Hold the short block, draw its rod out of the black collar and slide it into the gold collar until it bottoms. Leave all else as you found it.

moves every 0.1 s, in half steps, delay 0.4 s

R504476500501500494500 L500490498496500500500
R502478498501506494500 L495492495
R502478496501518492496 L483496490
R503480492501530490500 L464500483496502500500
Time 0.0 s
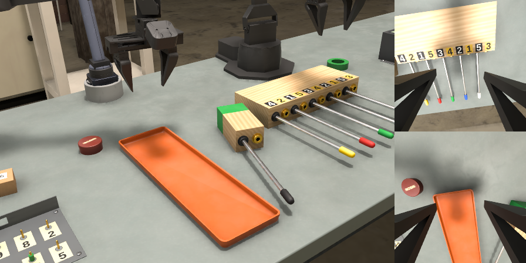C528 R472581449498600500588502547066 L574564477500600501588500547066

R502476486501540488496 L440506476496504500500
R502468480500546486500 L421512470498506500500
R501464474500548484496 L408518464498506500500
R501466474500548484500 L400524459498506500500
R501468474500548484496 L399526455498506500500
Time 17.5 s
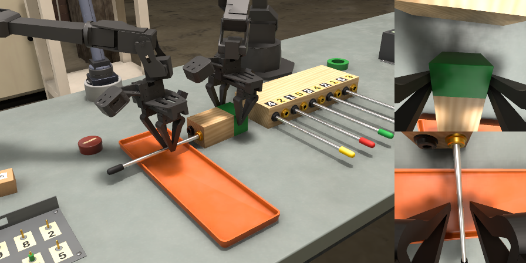C528 R482604424512599494560488421026 L516603452490599503567509426060

R499410492
R493390489
R486372484 L487512504502494502500
R478372481 L488512500502488502500
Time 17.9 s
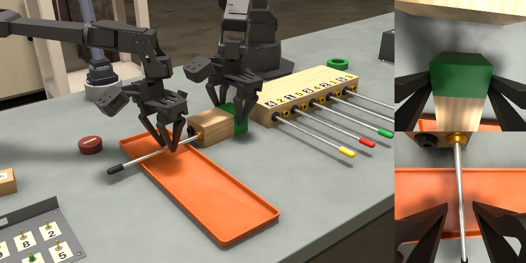C528 R482604424511599494560489421034 L516603452490599503567509426060

R470382480 L488514499502478500500
R468390480 L492512499502468498500
R472402484 L494512499504460499500
R477416487 L496512500504452497500
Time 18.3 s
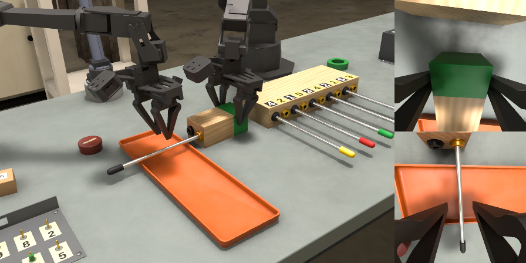C528 R480594423512599494561488421034 L515603452490599503567509427060

R485434492 L498512500504448497500
L500510500504446497500
L500510500504448497500
L500510502504448497500
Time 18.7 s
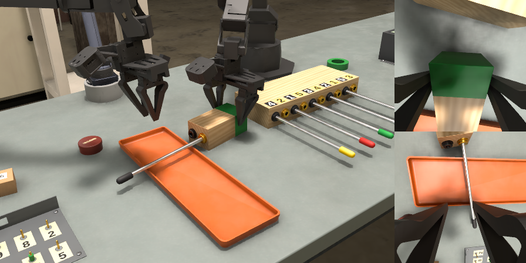C528 R475584420512599494561488421034 L515603451490600501578508437060

L502510502504446497500
L504510502504446497500
L506510503504448497500
L508510503504448497500
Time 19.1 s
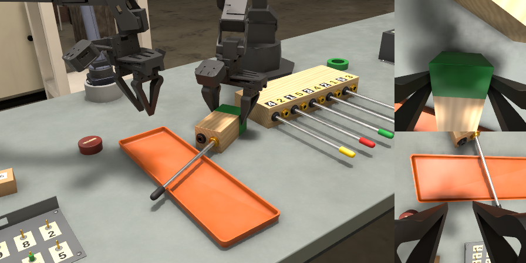C528 R474582420512599494561488421034 L515603450492600499592507461060

L507510505504446497500
L507510505504446497500
R498458498 L507512505504446497500
L507512507506448497500
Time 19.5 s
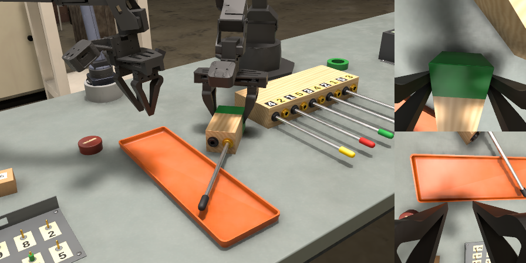C528 R474582420512599494561488421034 L516603450494600498599506488060

L507512509506452497500
L507512509506458497500
L505512511506464497500
L503512510506472497500
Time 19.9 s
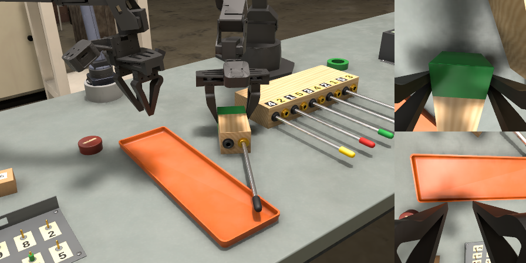C528 R474582420512599494561488421034 L517603449496600497599504516060

hold
hold
hold
L501508506502496498504
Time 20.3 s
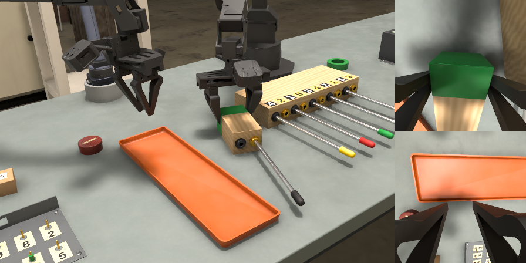C528 R474582420512599494561488421034 L518603449498600498593503536060

L502504502500498498510
hold
L499492496496502500500
L495474489494502501500
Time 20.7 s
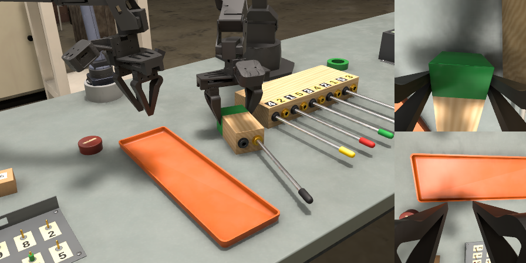C528 R474582420512599494561488421034 L518603449498600498592502539060

L492454483490502503500
L490434483
L490416485
L492406487
L497402490
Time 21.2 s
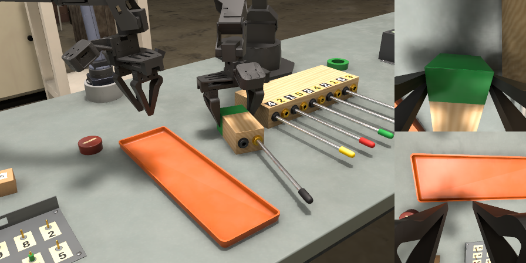C528 R474582420512599494561488421034 L518604450499600499592501540066

L505398493
L513396494490502503500
L519402496
L521416497
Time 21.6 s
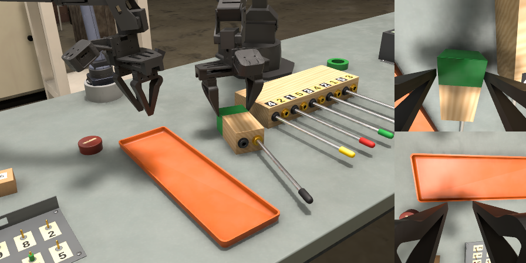C528 R474582420512599494561488421034 L518597450499600498592502539066

L515436496
hold
hold
hold
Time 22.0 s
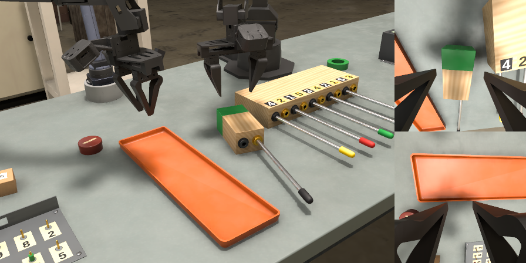C528 R474582420512599494561489421034 L520586450499600497592502538066

L499468492
hold
hold
hold
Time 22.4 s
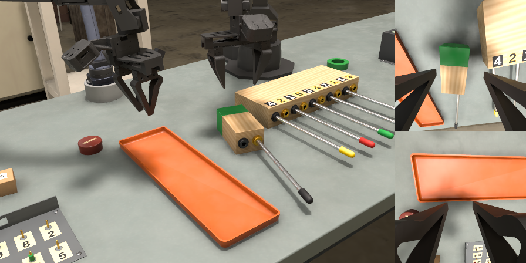C528 R474582420512599494561489421034 L521583450499600497592502539066

hold
hold
hold
hold
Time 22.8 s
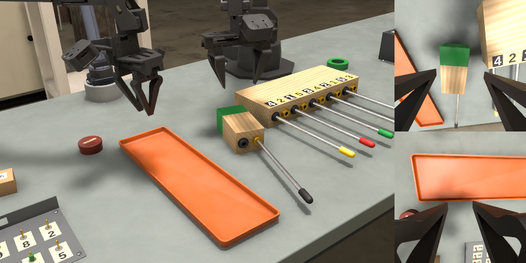C528 R474582420512599494561489421034 L521583450499600497592502539066

hold
hold
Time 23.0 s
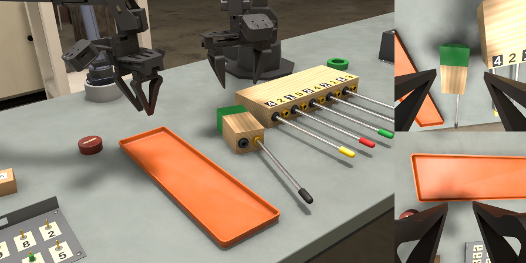C528 R474582420512599494561489421034 L521583450499600497592502539066

hold
hold
hold
hold
hold
hold
hold
hold
hold
hold
hold
hold
hold
hold
hold
hold
hold
hold
hold
hold
hold
hold
hold
hold
hold
hold
hold
hold
hold
hold
hold
hold
hold
hold
hold
hold
hold
hold
hold
hold
hold
hold
hold
hold
hold
hold
hold
hold
hold
L501472494494500501500
hold
hold
hold
L499474492
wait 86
done
